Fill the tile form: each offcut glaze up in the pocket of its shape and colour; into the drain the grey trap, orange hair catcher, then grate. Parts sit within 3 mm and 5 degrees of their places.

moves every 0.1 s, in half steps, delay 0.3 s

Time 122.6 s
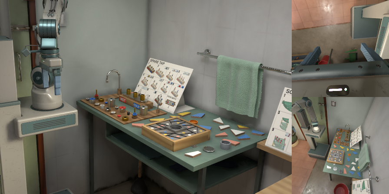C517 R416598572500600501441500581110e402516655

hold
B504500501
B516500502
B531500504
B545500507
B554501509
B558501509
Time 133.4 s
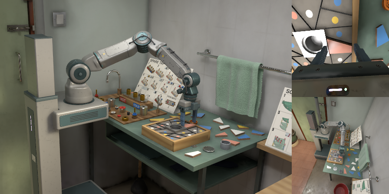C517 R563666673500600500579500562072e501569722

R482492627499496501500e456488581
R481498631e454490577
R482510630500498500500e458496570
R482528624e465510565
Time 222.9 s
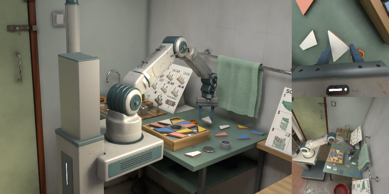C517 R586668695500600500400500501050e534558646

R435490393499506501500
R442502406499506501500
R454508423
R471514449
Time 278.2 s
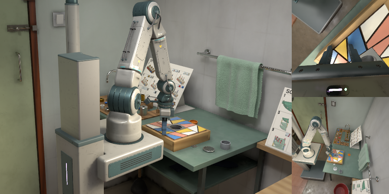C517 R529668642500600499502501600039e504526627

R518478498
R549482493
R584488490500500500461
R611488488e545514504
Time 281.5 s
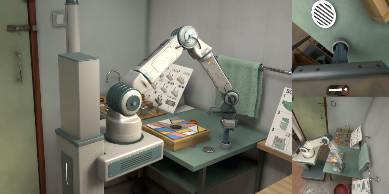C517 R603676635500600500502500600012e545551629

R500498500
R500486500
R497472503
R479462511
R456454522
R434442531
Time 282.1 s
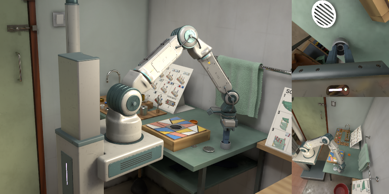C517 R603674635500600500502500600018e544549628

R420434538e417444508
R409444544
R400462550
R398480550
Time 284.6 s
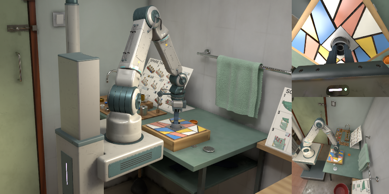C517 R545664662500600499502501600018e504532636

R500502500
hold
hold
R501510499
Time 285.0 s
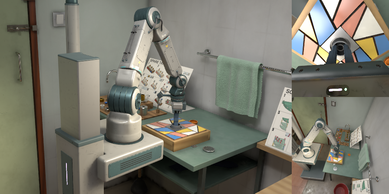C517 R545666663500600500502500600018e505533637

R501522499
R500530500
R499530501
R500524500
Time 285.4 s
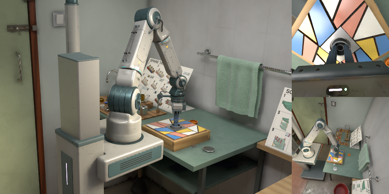C517 R545668662500600499502501600018e507534638

R500520500
R500512500
R501506499
R500502500
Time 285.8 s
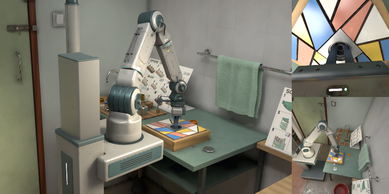C517 R545673663500600499502501600018e509537641

hold
hold
R500500500500500500491
R500500500500500500491
R500500500500500500492
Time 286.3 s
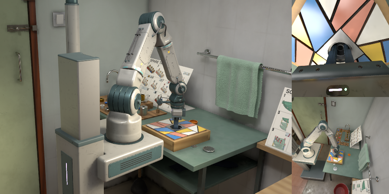C517 R545674663500600500502500600018e510538641

hold
hold
hold
R500492500
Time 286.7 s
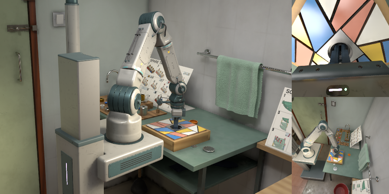C517 R545674663500600500502500600000e510538641

R500478500
R500464500
R501456499
R508458512
R520466532
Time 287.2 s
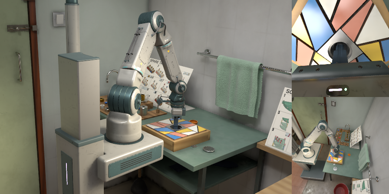C517 R545672663500600500502500600000e509537640

R534478558500500500500
R548484578
R555488594e511542548
R558492596e515550552
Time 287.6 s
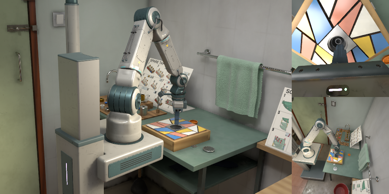C517 R546664666500600500502500600000e505533638

R558500596
R557506595
R554520592
R552540588
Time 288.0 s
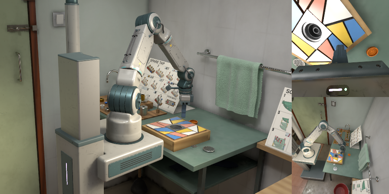C517 R557661684500600499502501600000e507541647

R546552577
R538550562
R526540543
R515532525
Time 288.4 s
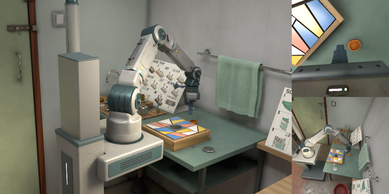C517 R568665704500600499502501600000e514557657

R506522511
hold
hold
hold
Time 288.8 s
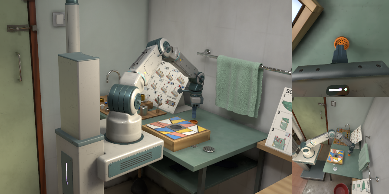C517 R574674714500600499502501600000e520571662

hold
R499512499
R497522500
R500524500
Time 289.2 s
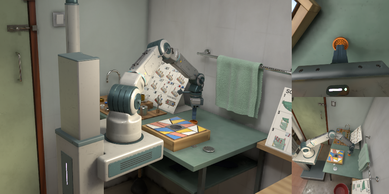C517 R575675714500600500502500600000e520572663

R500516500
R500510500
R500504500500500500520
hold
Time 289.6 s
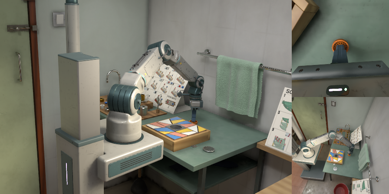C517 R574679714500600500502500600000e521573663

hold
hold
R500498500
R500486500
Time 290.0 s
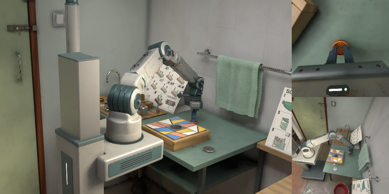C517 R574680715500600500502500600017e521574664

R498474496
R489462479
R477454460
R466442442
R458434430
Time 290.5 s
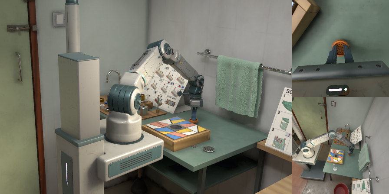C517 R574677714500600500502500600017e521572663

R452444419e455412454
R446460411e457422452
R446480405
R443492402
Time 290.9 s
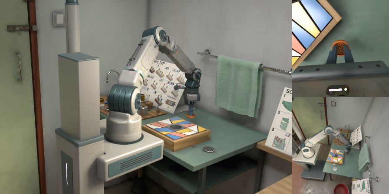C517 R565663698500600500502500600017e512551654

R443500402
R443506405
R452510416
R461512432
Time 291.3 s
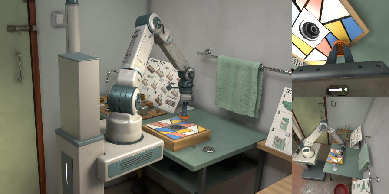C517 R554661678500600500502500600017e506538643

R475514456
R486518477
hold
hold
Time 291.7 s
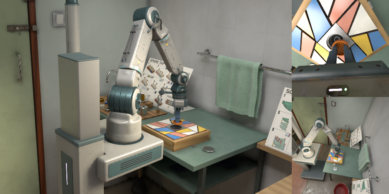C517 R546663664500600500502500600017e504532637

R500500500
hold
hold
hold
R500506500
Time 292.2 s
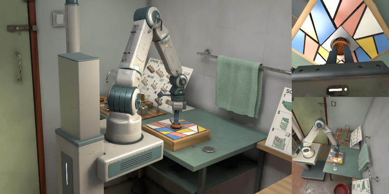C517 R545665662500600500502500600017e505533637

R500514500
R500516500
R500512500
R499510501
R500512500
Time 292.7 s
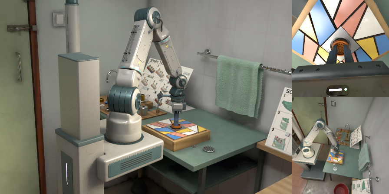C517 R545666662500600500502500600017e506533637

R500514500
R500514500
R500510500
R500506500
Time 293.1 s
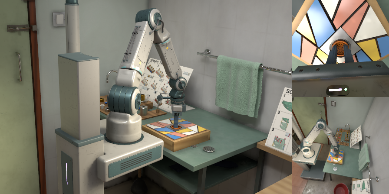C517 R545669662500600500502500600017e508535639

hold
hold
hold
R500500500500500500491
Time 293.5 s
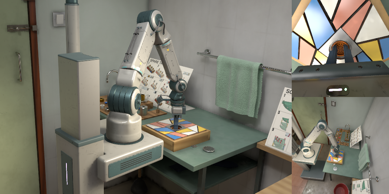C517 R545671662500600500502500600017e508536640

R500500500500500500491
hold
R500500500500500500493
hold
hold
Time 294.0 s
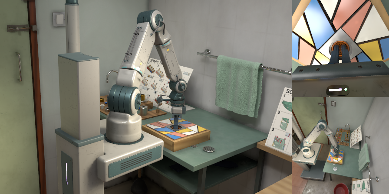C517 R545671662500600500502500600007e508536640

R500488500
R500470500
R509458490
R527456473
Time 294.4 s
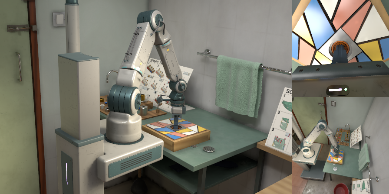C517 R545671662500600500502500600000e508536640

R553462451500500500540
R579474425500500500540
R593488409500500500540
R597498405499500501537e562506470
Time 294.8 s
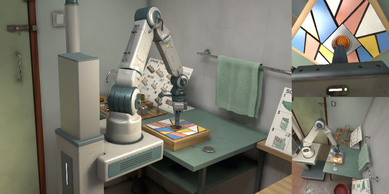C517 R547664660500600500502500600000e506532635

R596506406e568514476
R595518408e574522475
R577538424
R545564457
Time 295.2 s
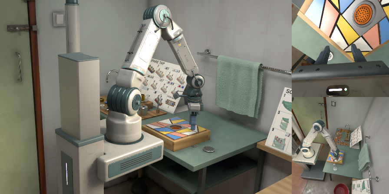C517 R566660643500600500502500600071e517531627

R516570485
R506554497
R501530499
hold
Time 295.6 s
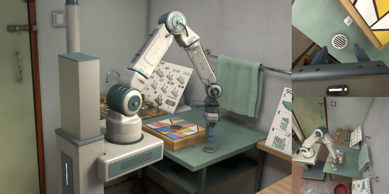C517 R581668628499600500502500600071e533537623

hold
hold
R500510500
R500522500
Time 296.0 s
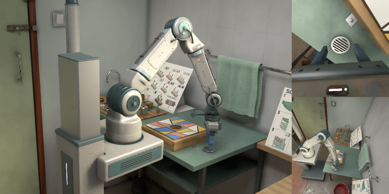C517 R582676627500600500502500600071e538542625

R500522500
R499516501
R499508501
R500504500500500500497
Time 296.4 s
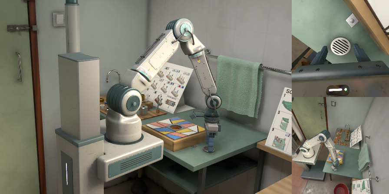C517 R582679627500600500502500600071e540544625

R501502499500500500497
R500500500500500500497
hold
R500500500500500500497
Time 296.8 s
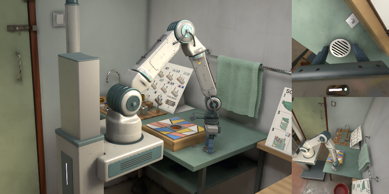C517 R582681628500600500502500600068e541545625

hold
R500500500500500500497
hold
R500498500500500500497
